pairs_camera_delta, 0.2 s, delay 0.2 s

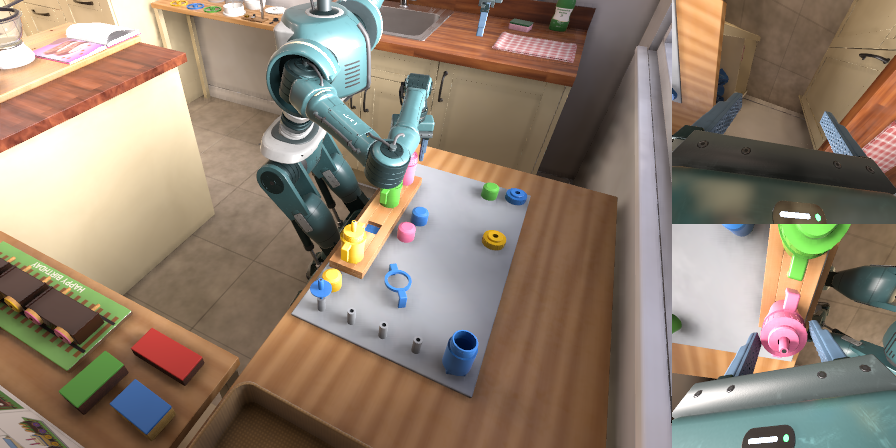R 207 -197 1204, -1 73 68, -100 -4 2, 68. L 482 -654 1379, 0 74 68, 32 -64 70, 110. Base. Camera 791, 0 -74 -68

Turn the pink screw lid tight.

R: position x=+0 y=-1 z=-1 rotation rx=+0.1 ry=-10.9 rz=-10.0 | L: position x=+0 y=+0 z=+0 | base forward=+0 left=+0 turn_left=+0.0
